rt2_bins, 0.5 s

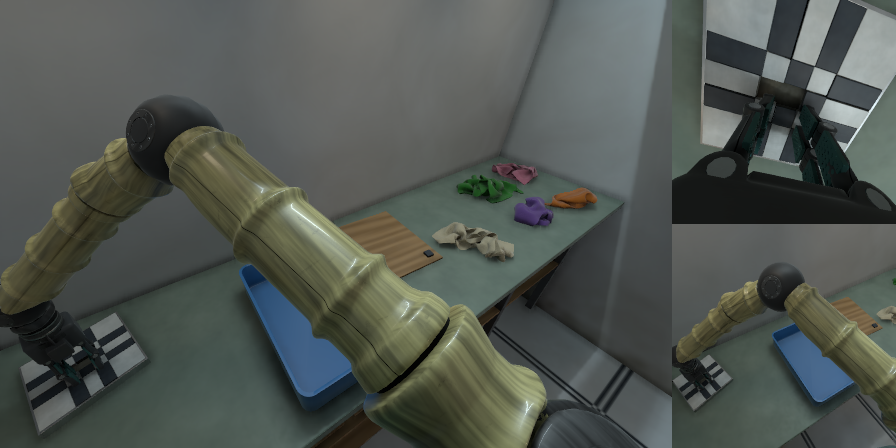R 737 239 40, 0 0 -100, 26 -97 0, 36. Base. Camera 122 -50 706, 66 -46 -60, -57 -82 0

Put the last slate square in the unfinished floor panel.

0 127 125 147 128 128 131 174 128 128 128
